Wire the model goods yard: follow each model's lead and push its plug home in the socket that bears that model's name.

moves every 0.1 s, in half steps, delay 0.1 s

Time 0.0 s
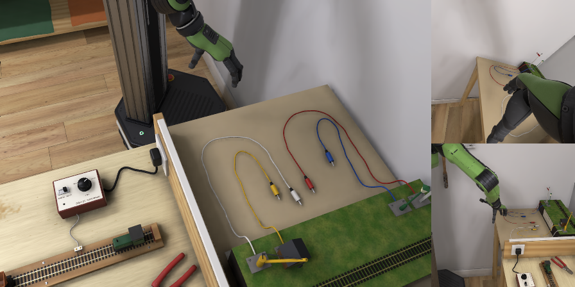C557 R510668419500600500596500472096t515488623i521606624m504606625r487607622e433569418

hold
Rm500498500
Ri498500500m500481499r500489501
Ri496500500m500456485r500458494
Ri495500500m502444462r502436467
Rm502458456r503448447
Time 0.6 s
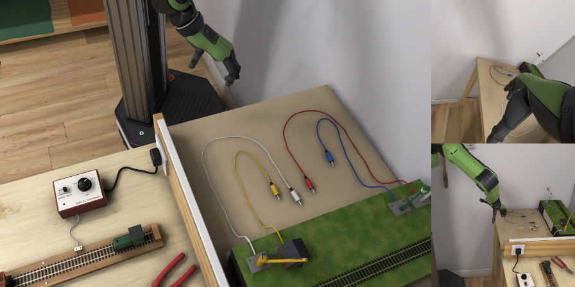C557 R510668419500600500596500472081t515488623i517606624m504562610r488564614e433569418

Ri498500500m502482468r502477457
Rr501496478
Rm500499494r500499493
Rm500500496r500500495
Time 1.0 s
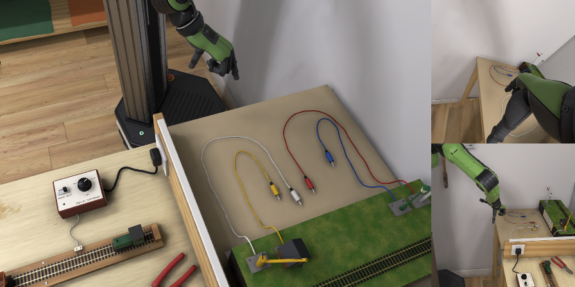C557 R510668419500600500596500472072t515488623i516605624m506544578r490539570e433569418

R500502500
R500504500m500500498r500501498
R500504500
hold
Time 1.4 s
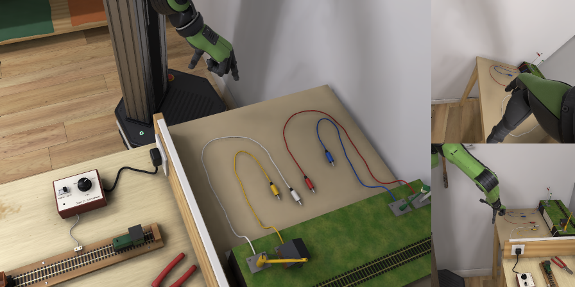C557 R510669419500600500596500472072t515488623i516605624m506544574r490540566e433570418

hold
hold
B506500493
B515500483
B519500479
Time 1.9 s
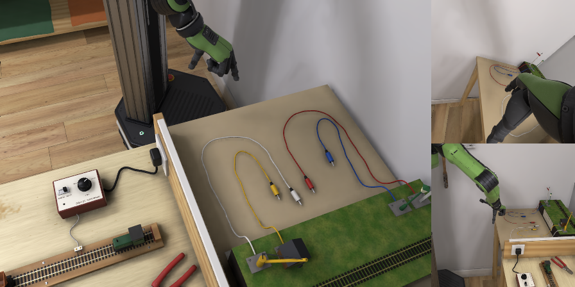C557 R509669419500600500596500471072t515488623i516605624m506544574r490540566e434570418

B513500486
R504502500
B501500499
B501500498
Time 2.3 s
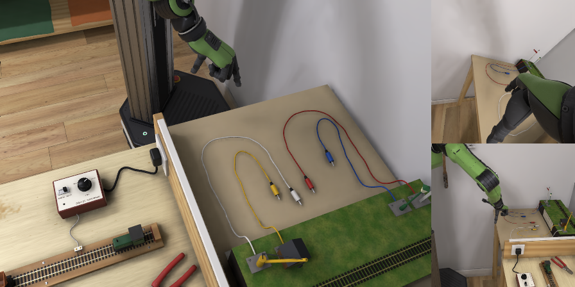C557 R511670415500600500595500468072t515488623i516605624m506544574r490540566e434570418

B503500496
B504500495
B506500494
B506500494
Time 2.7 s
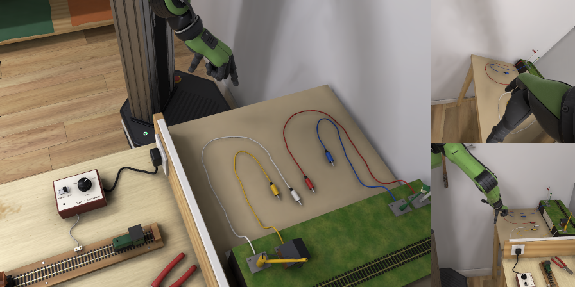C557 R510669415500600500594500467072t515488623i516605624m506544574r490540566e434570418

B507500492
B507500491
B509500490
B509500490
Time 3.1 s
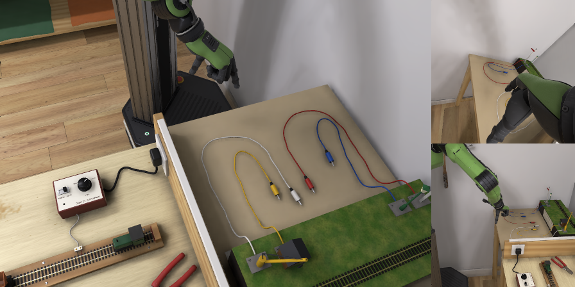C557 R510669414500600500594500465072t515488623i516605624m506544574r490540566e434570418

B510500490
B510500489
B511500488
B511500487
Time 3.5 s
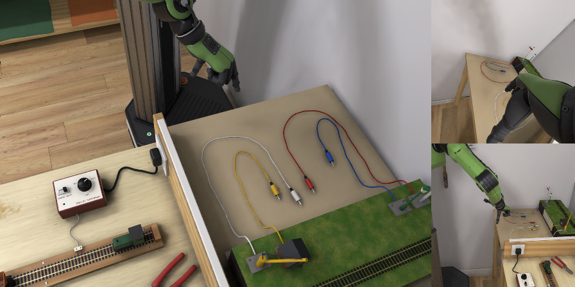C557 R510669411500600500593500462072t515488623i516605624m506544574r490540566e434570418

B511500488
B511500488
B511500487
B512500487
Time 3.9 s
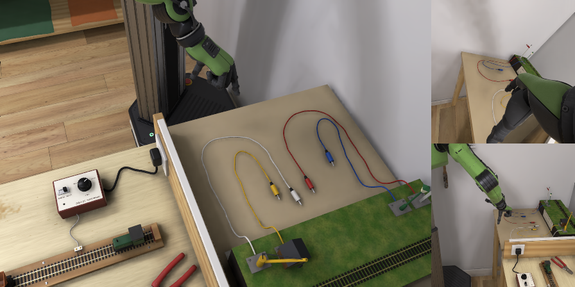C557 R510669408500600500591500459072t515488623i516605624m506544574r490540566e434570418

B512500487
B511500488
B511500488
B511500488
